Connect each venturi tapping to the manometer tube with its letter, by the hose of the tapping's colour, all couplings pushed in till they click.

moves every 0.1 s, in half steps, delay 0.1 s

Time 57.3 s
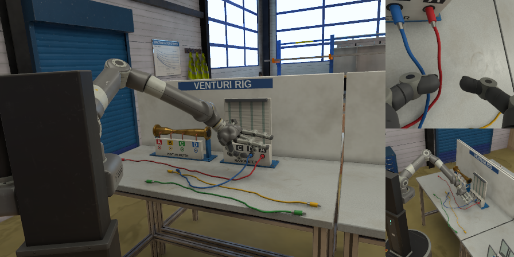C512 R556595555567574497552451430027t500474658i530625657m500524660r470624657e422498558

R510498396514532505500e526490491
R511502394514532505500e535488487
R514502394514532505500
R515504392514532505500
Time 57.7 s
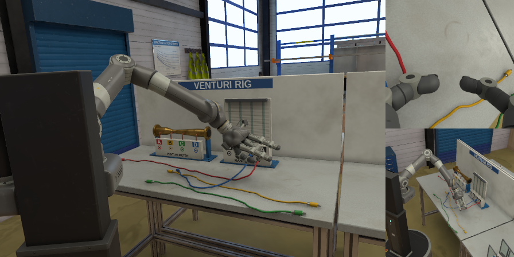C512 R558595531563577490533461414027t500474658i530625657m500524660r470624657e429495555

R514508394514530505500
R516510395514530505500
R516510395514532505500
R516510397514534505500
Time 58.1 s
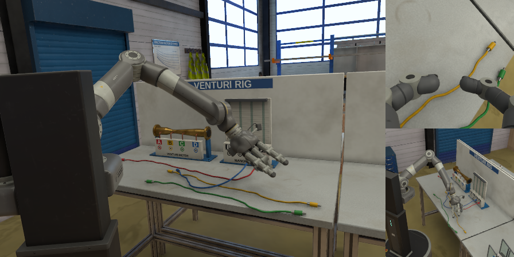C512 R561597507558580484512472405027t500474658i530625657m500524660r470624657e441493549

R516512402514534505500
R516514405514534505500
R515516414514532505500
R514518422514532505500
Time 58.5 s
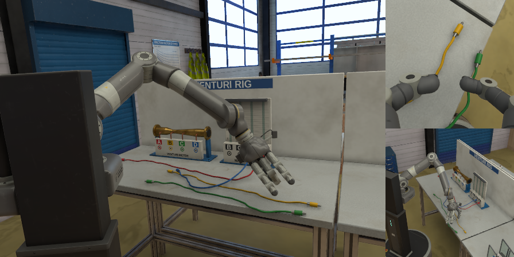C512 R565601486550584480488484402027t500474658i530625657m500524660r470624657e455496544

R511518433515532503500
R510518446514530505500e542528485
R506520458511524502500e534528489
R506524470506514502500
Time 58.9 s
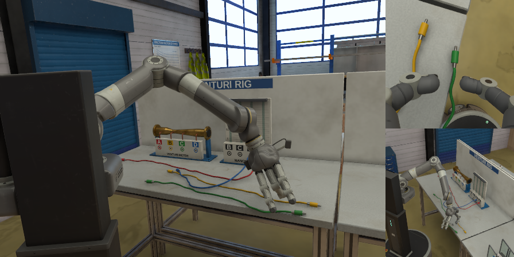C512 R567605474543588478467493406027t500474658i530625657m500524660r470624657e464502540

R503520481
R500510493500502500500
R500502500
hold
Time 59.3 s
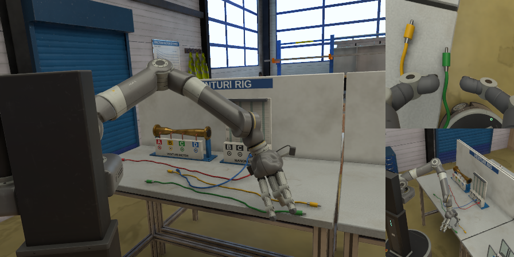C512 R567608471542588478464494407027t500474658i530625657m500524660r470624657e467503539

R500500500
R504506498500498500500
R514520497500496500500
R522534493500496500500t500505500m500494499
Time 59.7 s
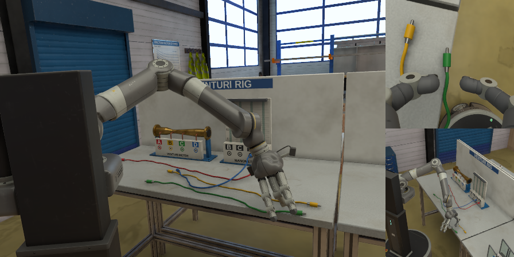C512 R569610471542588479465494406027t500474658i530625657m500524660r470624657e469505538

R522540493500496500500
R515536496m500495500
R507528497t500503500m500495500
R503518499t500503500m500495500
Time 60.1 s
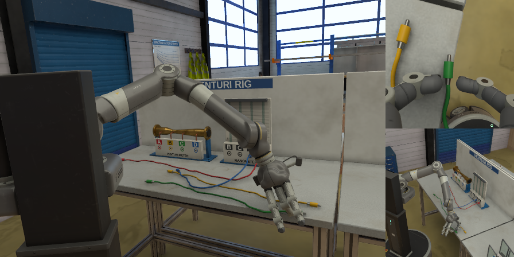C512 R572618470542588479467494406017t500478658i530625657m500518660r470624657e473509536

Rt500503500m500495500
Rt500503501m500495500
Rt500503501m500495500
Rt500503501m500495500
